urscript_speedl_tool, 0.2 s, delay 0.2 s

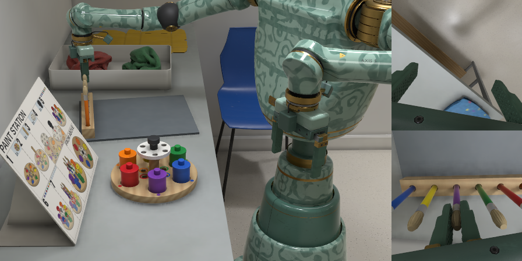R -363 694 1770, -1 100 -1, 39 -1 -92, 12. L 216 571 1014, -1 100 0, 54 0 -84, 110. Base. Camera 843, 1 45 89, 100 -1 0

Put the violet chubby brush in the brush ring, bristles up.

speedl(in_tool([0.001, -0.002, -0.170, 0.00, 0.00, 0.00]), a=5) # right
rq_move(255) # right
speedl(in_tool([0.000, 0.000, 0.000, 0.00, 0.00, 0.00]), a=5) # left
rq_move(0) # left
set_base([0.000, 0.000, 0.00])
